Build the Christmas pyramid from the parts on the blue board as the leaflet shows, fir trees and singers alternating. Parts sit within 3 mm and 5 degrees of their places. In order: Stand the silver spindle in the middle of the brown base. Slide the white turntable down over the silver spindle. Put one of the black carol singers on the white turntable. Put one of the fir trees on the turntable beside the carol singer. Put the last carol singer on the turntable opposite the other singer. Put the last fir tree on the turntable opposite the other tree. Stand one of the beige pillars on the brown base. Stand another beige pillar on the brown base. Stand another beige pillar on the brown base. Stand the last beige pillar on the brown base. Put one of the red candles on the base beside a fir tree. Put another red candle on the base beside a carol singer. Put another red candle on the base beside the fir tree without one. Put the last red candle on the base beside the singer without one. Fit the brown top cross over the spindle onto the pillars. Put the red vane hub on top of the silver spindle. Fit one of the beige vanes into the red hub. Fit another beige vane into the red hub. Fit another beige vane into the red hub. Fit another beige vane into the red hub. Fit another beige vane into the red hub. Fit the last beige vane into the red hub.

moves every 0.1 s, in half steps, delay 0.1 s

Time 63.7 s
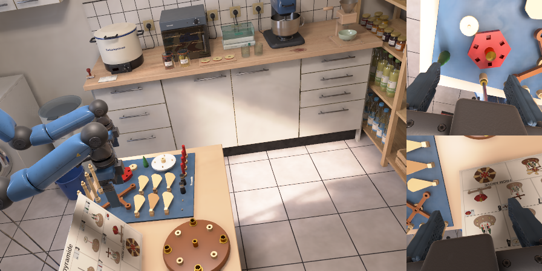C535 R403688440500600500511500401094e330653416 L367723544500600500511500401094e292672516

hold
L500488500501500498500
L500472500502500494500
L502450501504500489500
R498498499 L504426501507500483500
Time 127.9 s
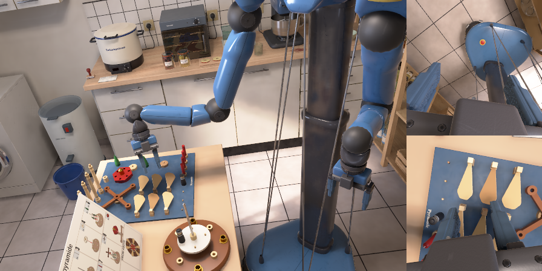C535 R417717501512593464406500467046e488674529 L582711431500600500424500565094e625669497

R473526580502536501500
R473526580500536500500
R470526581500536500500
R470526581502536501500
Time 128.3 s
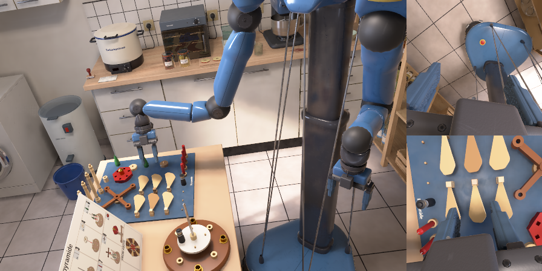C535 R410722519502592462400500494046e488674534 L582711431500600500424500565094e625669497

R470526581502536501500
R472526582502536501500
R472526582500536500500
R473524580500536500500
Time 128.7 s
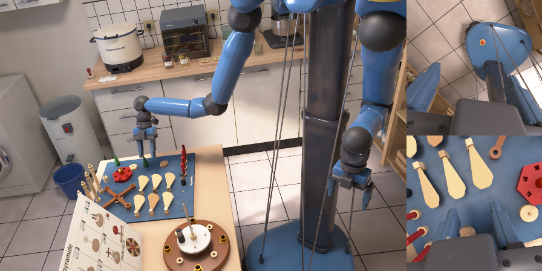C535 R404728537492593463402500522046e486673540 L582711431500600500424500565094e625669497

R473522575502534501500
R479520561502528501500
R486512542502520501500
R493506521
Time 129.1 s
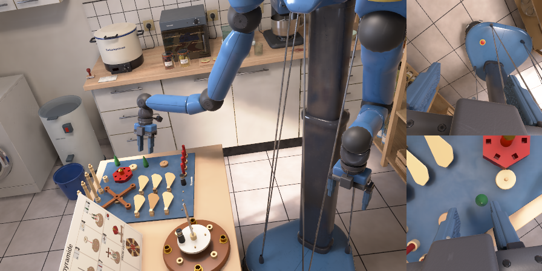C535 R398733554483593466411500546046e483670546 L582711431500600500424500565094e625669497

R498500505500502500500
hold
hold
R500500500
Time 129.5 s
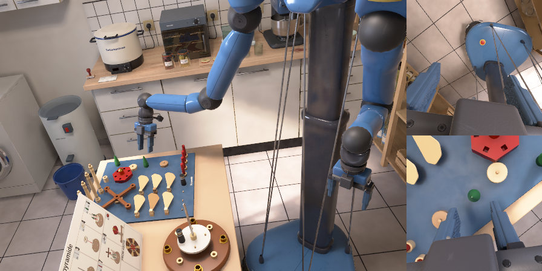C535 R397734556481593467413500550046e482670547 L582711431500600500424500565094e625669497

hold
R499506497
R497520492
R493536486
R490548482
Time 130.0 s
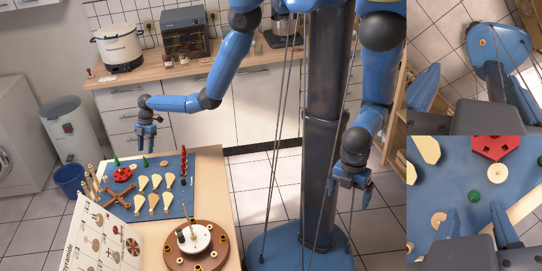C535 R397736556481593467413500549046e481669547 L582711431500600500424500565094e625669497

R491550481
R492544483
R492536488
R493530490
